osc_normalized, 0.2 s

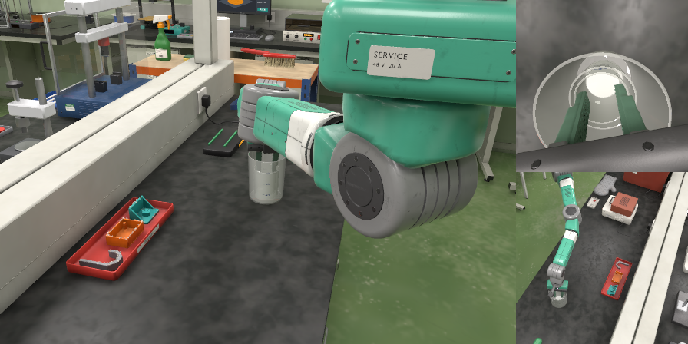R 642 297 86, 12 4 -99, 34 -94 0, 31. Camera -482 41 642, 87 22 -44, 25 -97 2

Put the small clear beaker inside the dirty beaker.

[0.000, -0.002, -0.042, 0.000, 0.000, 0.000, 0.33]
